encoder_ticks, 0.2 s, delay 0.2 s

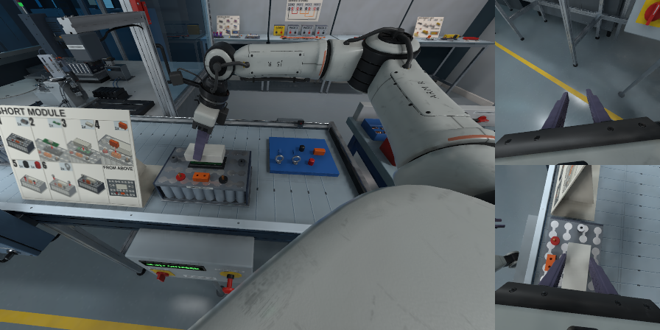R joints 107 45 -103 96 -78 67 -1, 546 -165 998, 24 27 -93, 76 -65 0, 55. L joints -38 56 -36 102 125 31 -70, 234 359 585, 64 0 -77, 0 -100 0, 44. Torso joints 358. Base. Head -36 45. Camera 136 -48 1330, 57 -42 -71, -59 -81 0
3266,2565,874,3137,1161,2808,2041,55,1618,2680,1644,3204,3470,2404,1253,44,358,0,0,2048,1638,2560

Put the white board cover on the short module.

3246,2566,867,3142,1143,2787,2045,49,1618,2680,1644,3204,3470,2404,1253,44,358,0,0,2048,1638,2560
